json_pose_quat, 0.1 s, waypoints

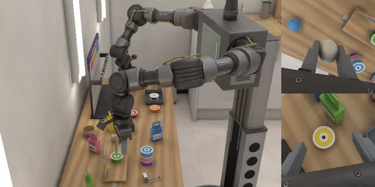R 403 -531 99, -34 -44 -83, -79 61 0, 83. L 606 348 238, 0 0 -100, 8 -100 0, 30. Camera 769 1470 1089, -18 -86 -47, -98 21 -1
{"right": {"position": [0.403, -0.531, 0.099], "rotation": [0.262, 0.422, -0.858, 0.129], "gripper": 0.083}, "left": {"position": [0.606, 0.348, 0.238], "rotation": [0.002, -0.999, -0.038, 0.001], "gripper": 0.030}}

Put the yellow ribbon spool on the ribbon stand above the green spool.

{"right": {"position": [0.415, -0.544, 0.097], "rotation": [0.261, 0.422, -0.858, 0.132]}, "left": {"position": [0.606, 0.347, 0.237], "gripper": 0.018}}
